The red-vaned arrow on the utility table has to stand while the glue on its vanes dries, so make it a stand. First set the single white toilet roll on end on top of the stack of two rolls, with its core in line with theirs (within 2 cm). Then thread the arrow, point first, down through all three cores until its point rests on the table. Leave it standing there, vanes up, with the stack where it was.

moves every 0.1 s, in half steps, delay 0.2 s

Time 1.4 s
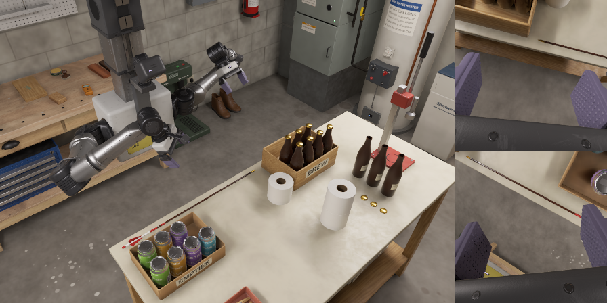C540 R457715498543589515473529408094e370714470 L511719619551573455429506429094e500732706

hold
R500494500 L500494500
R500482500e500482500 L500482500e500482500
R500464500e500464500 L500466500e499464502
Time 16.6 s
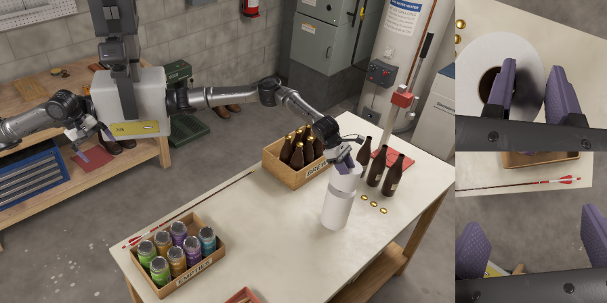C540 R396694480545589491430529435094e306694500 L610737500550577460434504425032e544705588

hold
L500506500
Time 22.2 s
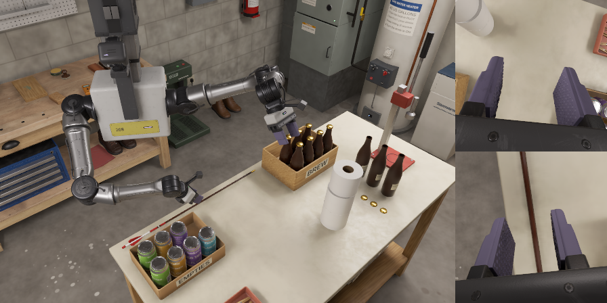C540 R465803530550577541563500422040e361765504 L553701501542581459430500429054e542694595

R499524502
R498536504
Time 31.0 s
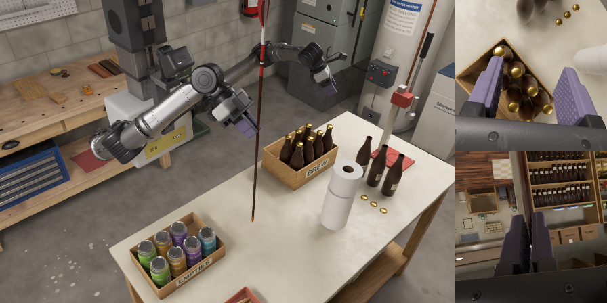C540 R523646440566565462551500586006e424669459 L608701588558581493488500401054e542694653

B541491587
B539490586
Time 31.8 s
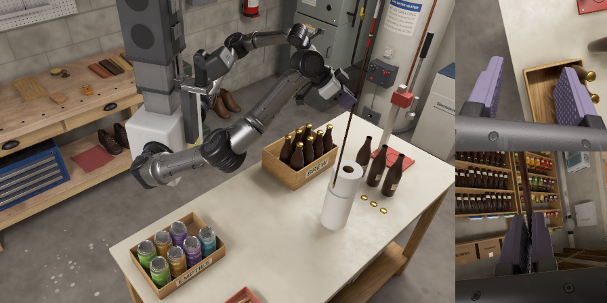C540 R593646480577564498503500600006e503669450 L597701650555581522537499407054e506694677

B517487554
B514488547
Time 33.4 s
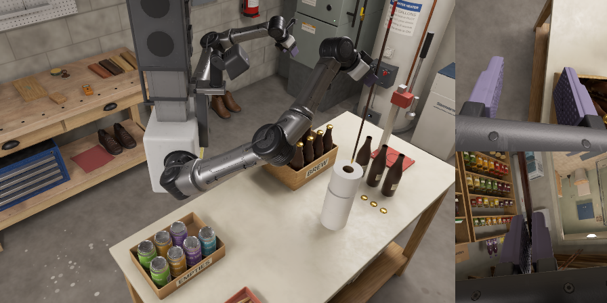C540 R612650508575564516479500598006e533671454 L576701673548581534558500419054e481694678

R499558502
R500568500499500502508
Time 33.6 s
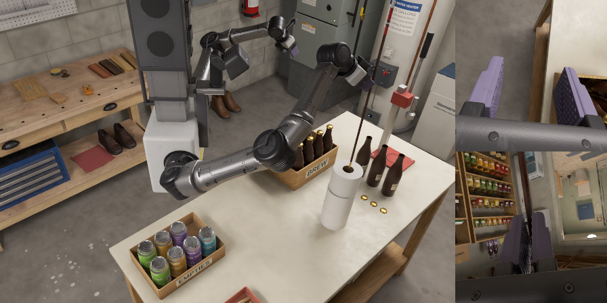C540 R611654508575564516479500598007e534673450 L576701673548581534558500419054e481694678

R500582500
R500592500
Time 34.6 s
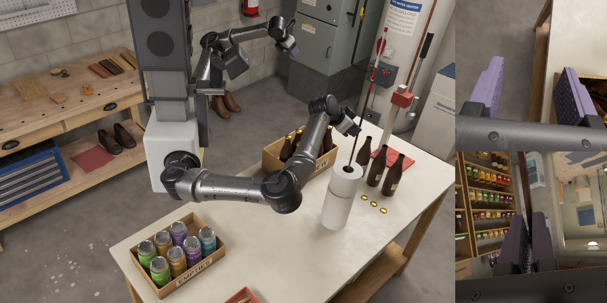C540 R611702508575564516479501598007e538698433 L576701673548581534558500419054e481694678

R500588500
R500574500
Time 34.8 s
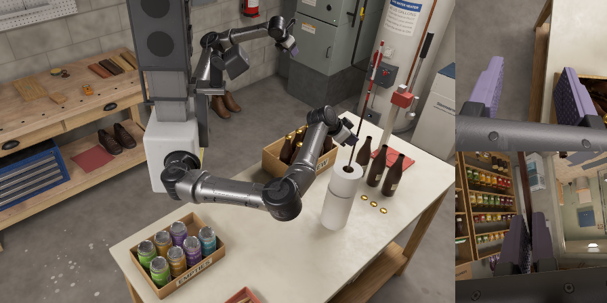C540 R611710508575564516479500598007e539700432 L576701673548581534558500419054e481694678

R500558500
R500546500
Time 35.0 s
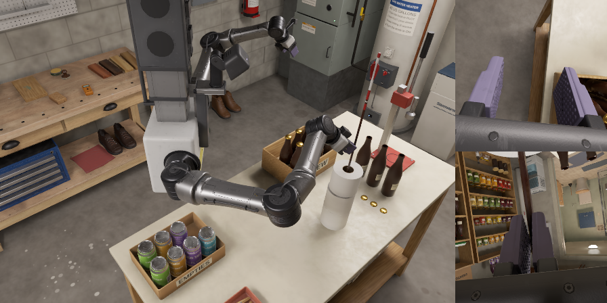C540 R611721508575564516479500598007e539707430 L576701673548581534558500419054e481694678

R500532500
R500524500
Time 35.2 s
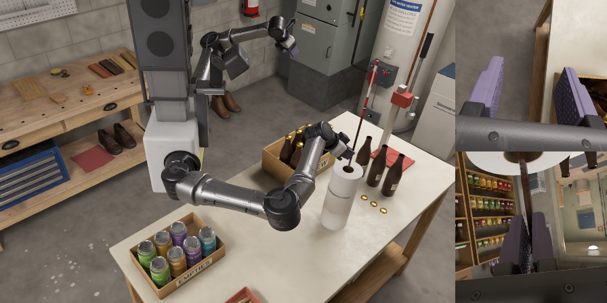C540 R611725508575564516479500598007e539710429 L576701673548581534558500419054e481694678

R500514500
R500512500
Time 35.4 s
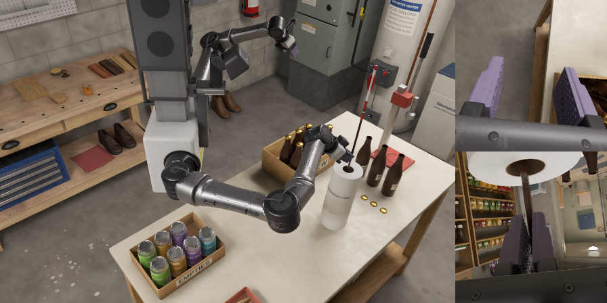C540 R611728508575564516479500598007e539711429 L576701673548581534558500419054e481694678

R500508500
hold
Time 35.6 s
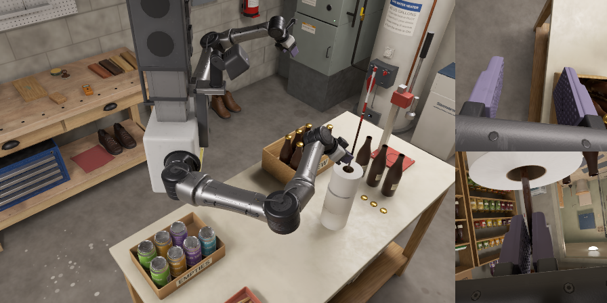C540 R611729508575564516479500598007e540711429 L576701673548581534558500419054e481694678

hold
R498508499501500503540
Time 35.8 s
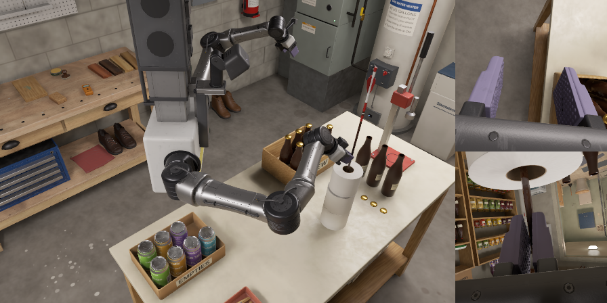C540 R611729508575564516479500598007e539712429 L576701673548581534558500419054e481694678

R498508499501500503540
R500508500499500502540
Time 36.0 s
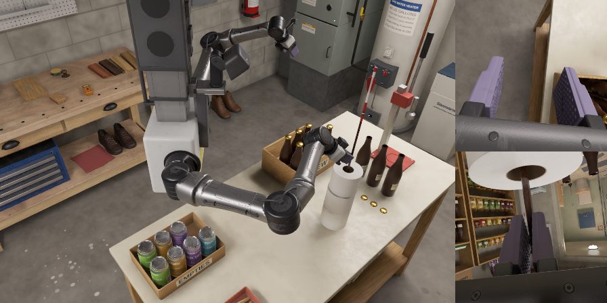C540 R611729508575564516479500598007e539712429 L576701673548581534558500419054e481694678

R500508500499500502540
R500506500499500502540
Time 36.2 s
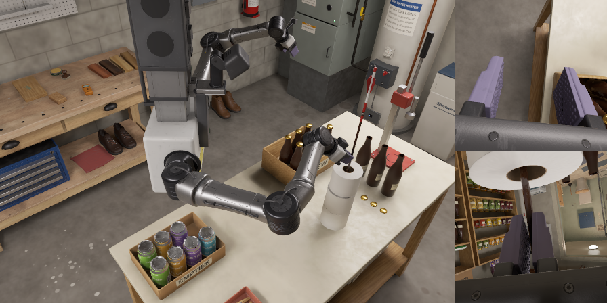C540 R611729508575564516479500598007e539712428 L576701673548581534558500419054e481694678

R500500500500500500540
R500500500500500500532
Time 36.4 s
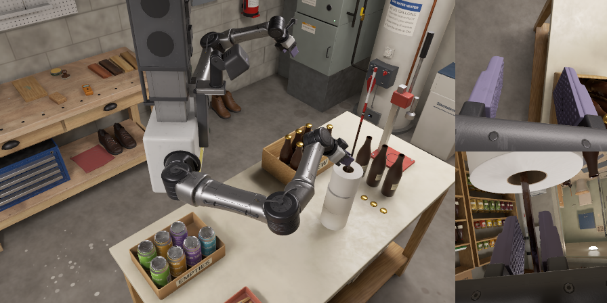C540 R611730508575564516479500598028e539712429 L576701673548581534558500419054e481694678

hold
hold
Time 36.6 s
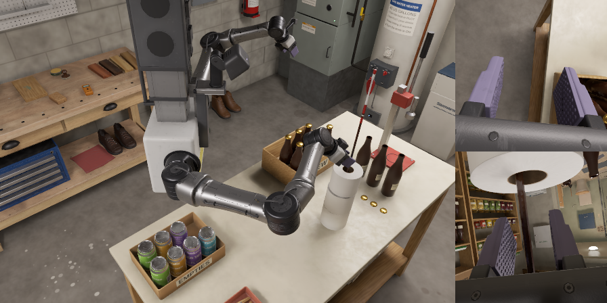C540 R611730508575564516479500598046e539712429 L576701673548581534558500419054e481694678

hold
hold
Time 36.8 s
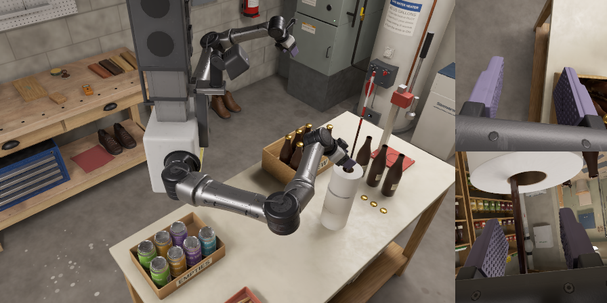C540 R611730508575564516479500598059e539712429 L576701673548581534558500419054e481694678

hold
R494498499
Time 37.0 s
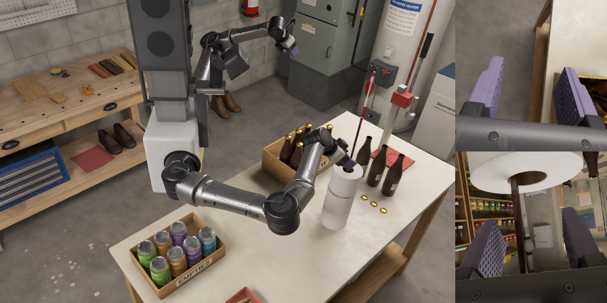C540 R611730508575564516479500598060e539712429 L576701673548581534558500419054e481694678

R481496497
R467494493
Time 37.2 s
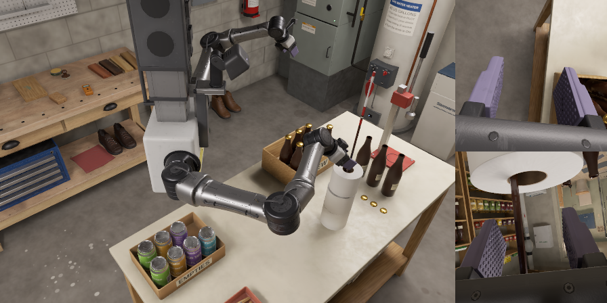C540 R611730508575564516479500598060e539712429 L576701673548581534558500419054e481694678

R457494490
R447492489499500502500
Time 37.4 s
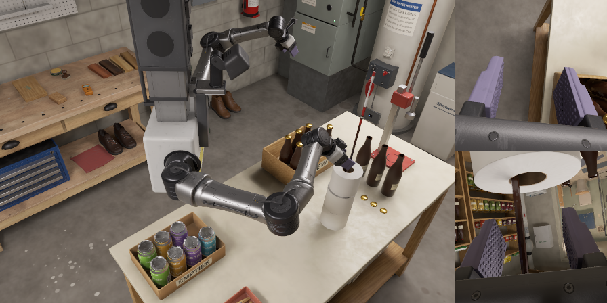C540 R609729507575564516479500598060e539712428 L576701673548581534558500419054e481694678

R437490486500500504500
R426488485498500508500
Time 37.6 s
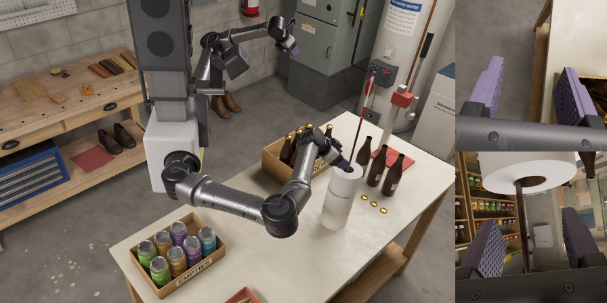C540 R602729506575564516479500598060e537711424 L576701673548581534558500419054e481694678

R417484482498500512500
R414482482497500514500
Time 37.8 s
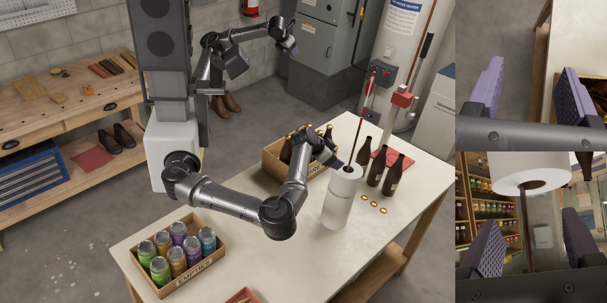C540 R597728505574566516479500598060e536711423 L576701673548581534558500419054e481694678

R416484483497500514500
R430486487498500512500
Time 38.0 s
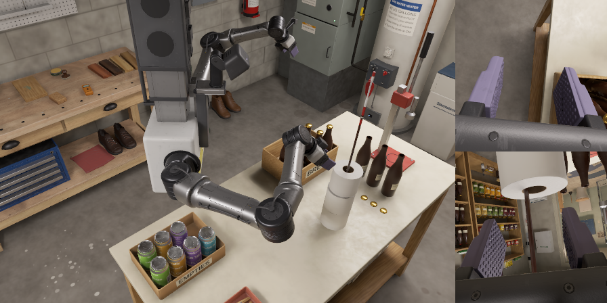C540 R588726503571569515479500598060e533709419 L576701673548581534558500419054e481694678

R447488489499500511500
R467492493
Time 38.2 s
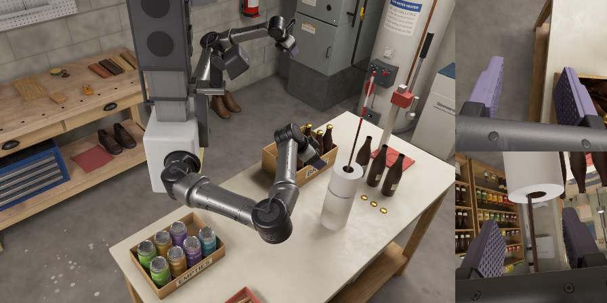C540 R578724501567573514479500598060e530706416 L576701673548581534558500419054e481694678

R484498496
hold
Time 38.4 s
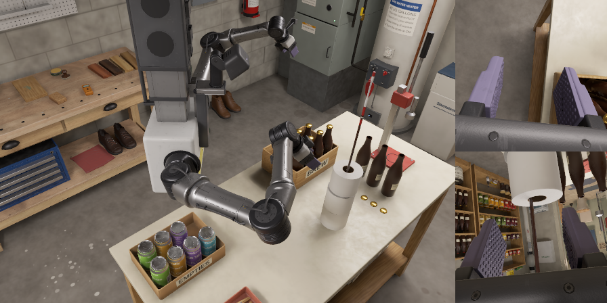C540 R574723500566574514479500598060e529705415 L576701673548581534558500419054e481694678

hold
hold
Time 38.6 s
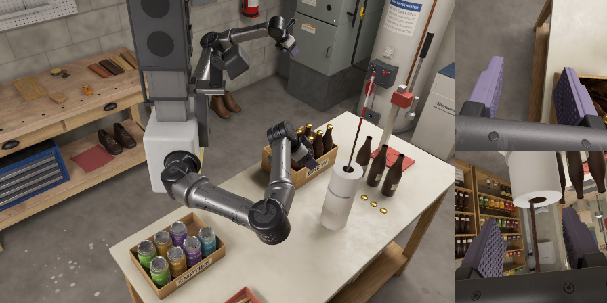C540 R574723500565574514479500598060e528705415 L576701673548581534558500419054e481694678

hold
hold
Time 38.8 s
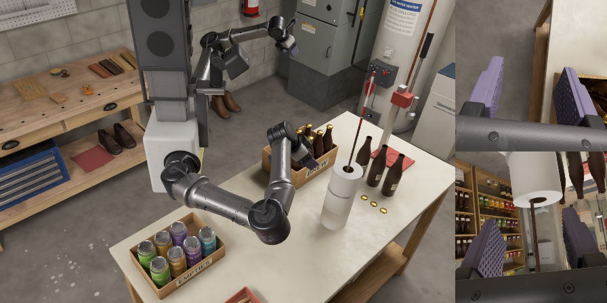C540 R574723500565574514479500598060e528705415 L576701673548581534558500419054e481694678

hold
hold
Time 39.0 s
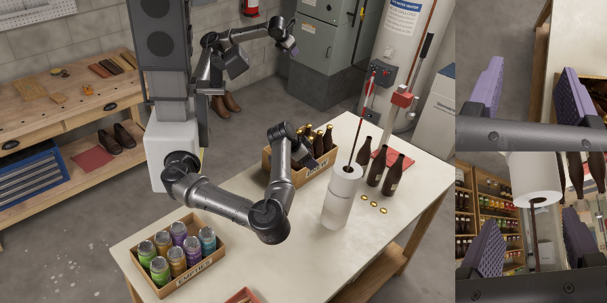C540 R574723500565574514479500598060e528705415 L576701673548581534558500419054e481694678

hold
hold
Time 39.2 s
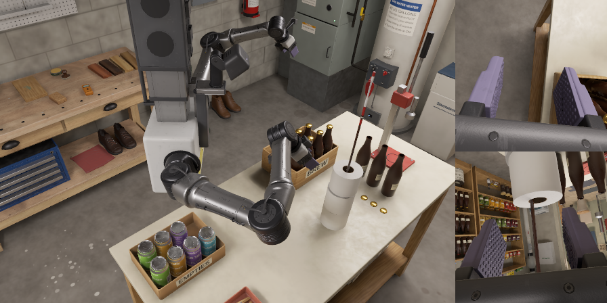C540 R574723500565574514479500598060e528705415 L576701673548581534558500419054e481694678

hold
hold
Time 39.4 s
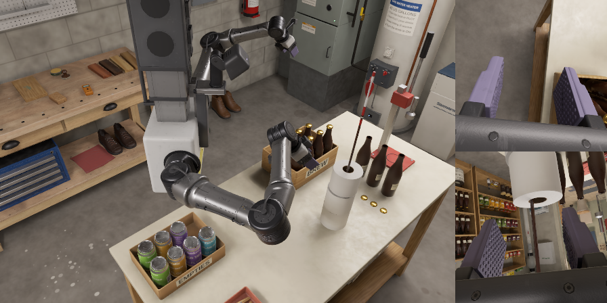C540 R574723500565574514479500598060e528705415 L576701673548581534558500419054e481694678

hold
hold
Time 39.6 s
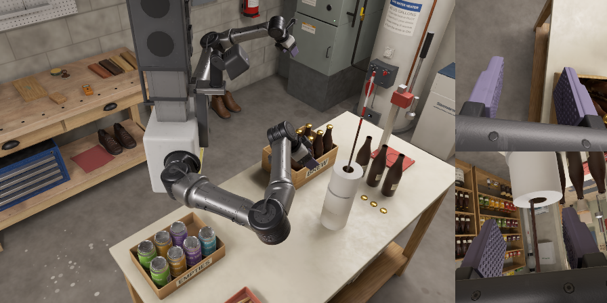C540 R574723500565574514479500598060e528705415 L576701673548581534558500419054e481694678

hold
hold
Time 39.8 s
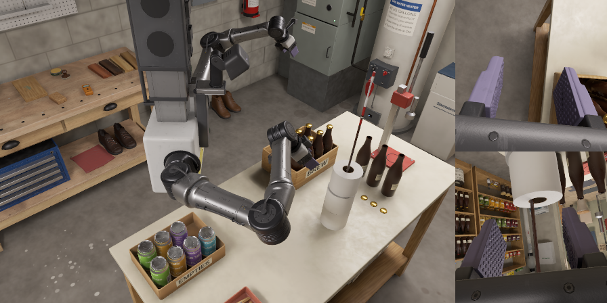C540 R574723500565574514479500598060e528705415 L576701673548581534558500419054e481694678

hold
hold
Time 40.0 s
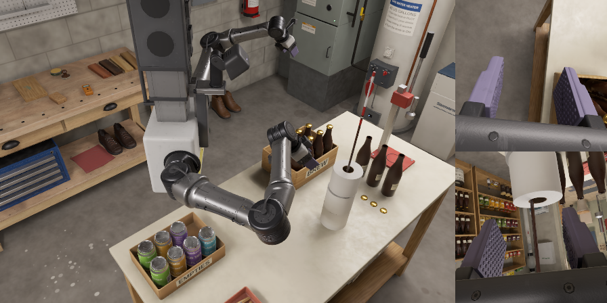C540 R574723500565574514479500598060e528705415 L576701673548581534558500419054e481694678

done
